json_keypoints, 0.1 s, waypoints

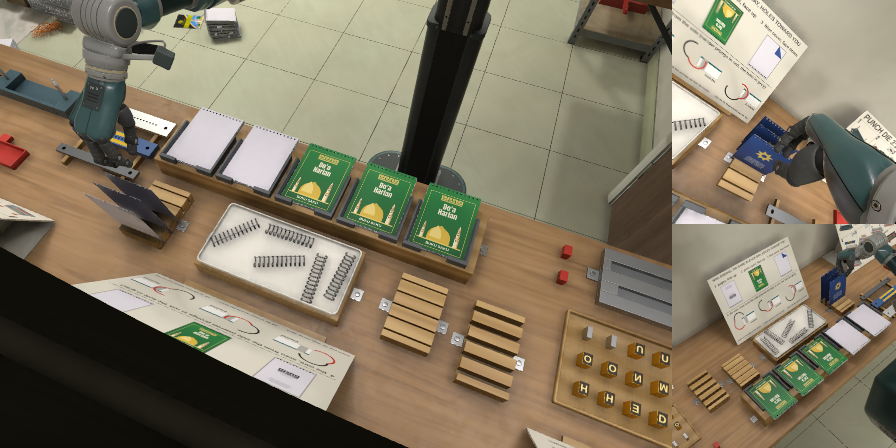R 622 -438 201, 0 0 -100, 100 0 0, 9, tips 15 35 124, 24 59 126, 6 59 125, -10 40 66, -21 39 59. Base. Camera 935 83 817, -46 -18 -87, -38 92 1
{"arm": {"points": [621.5, -437.5, 321.1, 606.8, -438.1, 201.1, 636.2, -438.0, 201.1], "thumb": [15.1, 34.6, 124.1], "index": [24.0, 58.8, 125.8], "middle": [6.0, 59.3, 125.3], "ring": [-9.9, 39.7, 65.7], "little": [-20.9, 39.3, 59.5]}, "base": [0.0, 0.0, 0.000]}

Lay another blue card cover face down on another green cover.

{"arm": {"points": [653.9, -438.6, 309.3, 636.6, -440.0, 189.6, 666.1, -439.8, 189.0], "thumb": [15.5, 35.2, 123.7], "index": [24.0, 59.7, 125.8], "middle": [7.0, 59.4, 125.3], "little": [-21.0, 38.9, 59.3]}, "base": [0.1, 0.0, 0.001]}
